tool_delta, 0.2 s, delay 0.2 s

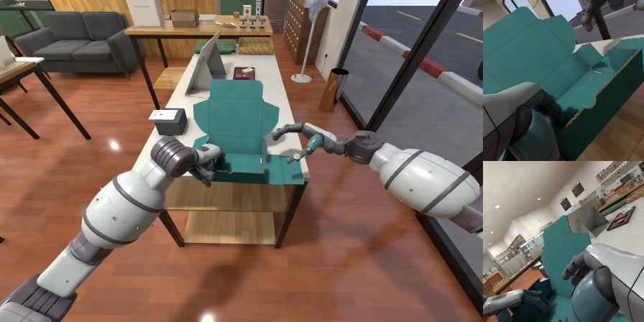R 149 452 492, -91 33 -26, -32 -14 94, 92, tips 21 2 153, 30 115 155, 5 115 154. L -104 556 462, 3 99 11, -37 11 -92, 82, tips 21 -7 154, 30 -108 154, 6 -110 154. Base. Head 0 47. Camera 1373, 0 73 68, 100 0 0

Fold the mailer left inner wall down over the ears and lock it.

R498502500500500501517t500491500i500508500m500508500 L500501512495501500481t500494500i500505500m500503500 B500500500 E499500
